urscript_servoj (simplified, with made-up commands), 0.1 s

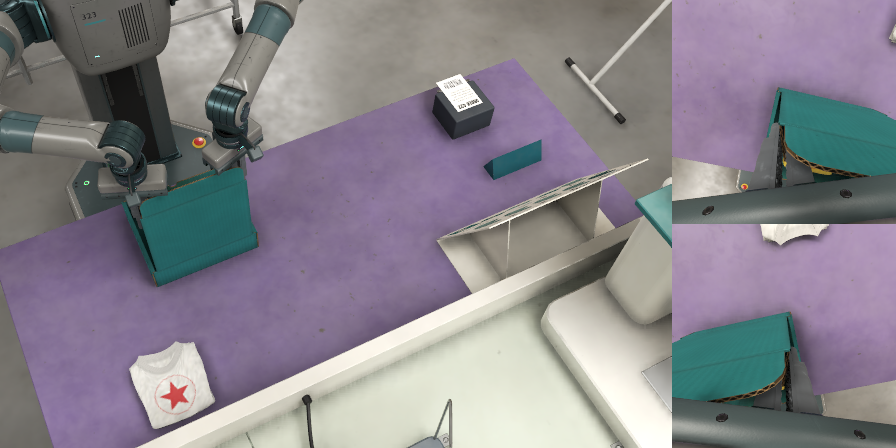R joints 111 23 -98 76 -71 95 73, 686 -128 229, 0 0 -100, -36 -93 0, 6. L joints 123 14 -121 74 -53 80 69, 686 85 229, 0 0 -100, 36 -93 0, 6. Torso joints 598. Base. Camera 1698 -226 1669, -48 27 -84, 45 89 2
right: servoj([1.9359, 0.3931, -1.7178, 1.3213, -1.2459, 1.6517, 1.2815])
right: rq_move(243)
left: servoj([2.1402, 0.2444, -2.1106, 1.2871, -0.9328, 1.4050, 1.2026])
left: rq_move(244)
set_torso([0.598])
set_base([0.000, 0.000, 0.0000])

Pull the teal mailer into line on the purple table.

right: servoj([1.9424, 0.3804, -1.7272, 1.3069, -1.2356, 1.6486, 1.3908])
right: rq_move(240)
left: servoj([2.1520, 0.2218, -2.1412, 1.2686, -0.9003, 1.3930, 1.2989])
left: rq_move(240)
set_torso([0.597])
